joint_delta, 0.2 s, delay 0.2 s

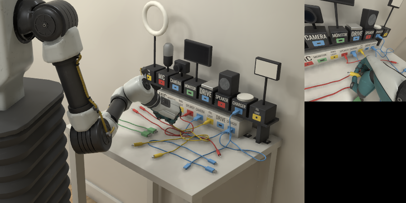R joints -4 15 98 -20 -64 94, 449 -391 35, 45 11 -89, 25 -97 1, 0, tips 18 34 106, 19 54 108, 7 45 63, -10 43 56, -22 42 51. Torso joints 422. Base. Camera -1090 -732 809, 88 23 -41, 26 -97 1

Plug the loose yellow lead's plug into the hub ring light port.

R578425414369429627499t501512493i503485490m500500500r500500500l501499500
